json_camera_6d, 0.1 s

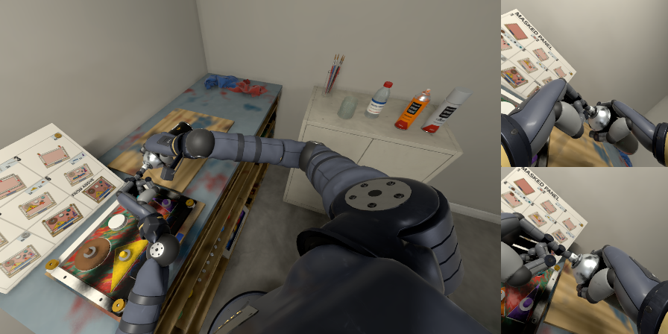R -295 -17 578, -42 44 79, -83 -54 -14, 32, tips 12 24 122, 19 75 124, 4 65 124, -12 70 121, -28 102 103. L -304 16 517, 1 -81 59, 97 15 20, 0, tips 21 -44 81, 17 -51 125, 6 -43 75, -10 -40 66, -22 -39 60. Base. Head -40 49. Camera 1498, 0 -66 -75
{"right": {"position": [-0.295, -0.017, 0.578], "rotation": [-0.369, 0.716, -0.593, -0.829, -0.541, -0.138], "gripper": 0.032, "thumb": [0.012, 0.024, 0.122], "index": [0.019, 0.075, 0.124], "middle": [0.004, 0.065, 0.124], "ring": [-0.012, 0.070, 0.121], "little": [-0.028, 0.102, 0.103]}, "left": {"position": [-0.304, 0.016, 0.517], "rotation": [0.247, -0.566, -0.786, 0.969, 0.150, 0.196], "gripper": 0.000, "thumb": [0.021, -0.044, 0.081], "index": [0.017, -0.051, 0.125], "middle": [0.006, -0.043, 0.075], "ring": [-0.010, -0.040, 0.066], "little": [-0.022, -0.039, 0.060]}, "base": [0.000, 0.000, 0.000], "head": [-0.700, 0.855]}

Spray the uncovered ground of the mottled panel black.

{"right": {"position": [-0.305, 0.002, 0.559], "rotation": [-0.352, 0.730, -0.586, -0.835, -0.527, -0.156], "gripper": 0.017, "thumb": [0.017, 0.049, 0.115], "index": [0.021, 0.060, 0.122], "middle": [0.004, 0.061, 0.122], "ring": [-0.012, 0.067, 0.120], "little": [-0.028, 0.102, 0.103]}, "left": {"position": [-0.309, 0.026, 0.511], "rotation": [0.247, -0.568, -0.785, 0.969, 0.157, 0.191], "gripper": 0.000, "thumb": [0.022, -0.044, 0.081], "index": [0.015, -0.057, 0.126], "middle": [0.006, -0.044, 0.075], "ring": [-0.010, -0.040, 0.066], "little": [-0.022, -0.039, 0.060]}, "base": [0.000, 0.000, 0.000], "head": [-0.702, 0.855]}
